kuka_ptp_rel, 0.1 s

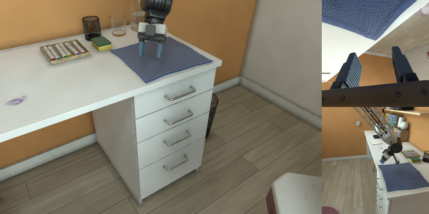R joints -46 19 30 91 24 65 32, 508 607 831, -50 1 -87, -1 -100 0, 55. Camera -301 413 1210, 79 15 -59, 19 -98 1

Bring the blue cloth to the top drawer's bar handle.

PTP_REL {A1 0.37, A2 0.88, A3 0.15, A4 -0.64, A5 -0.10, A6 -0.25, A7 -0.41}
